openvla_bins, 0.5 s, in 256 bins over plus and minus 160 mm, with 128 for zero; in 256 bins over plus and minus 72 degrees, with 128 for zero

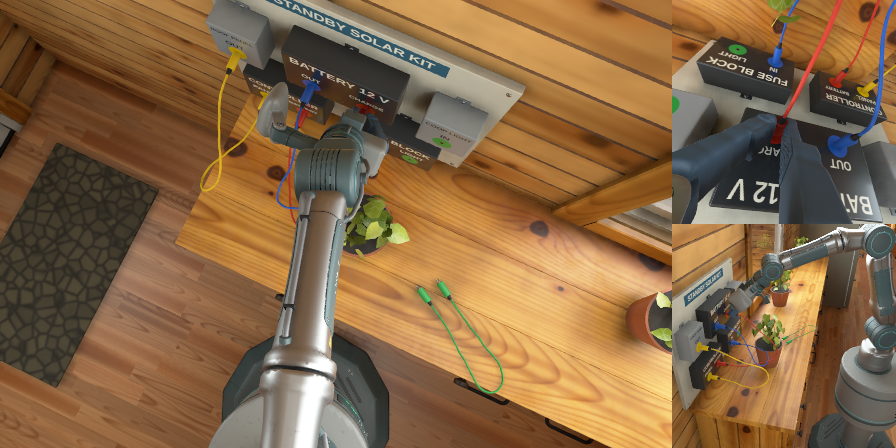R 33 -175 903, 17 -47 86, -93 -37 -2, 12. Base. Camera 1154, 0 -14 -99

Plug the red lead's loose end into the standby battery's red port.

129 126 128 128 128 128 0 128 128 128
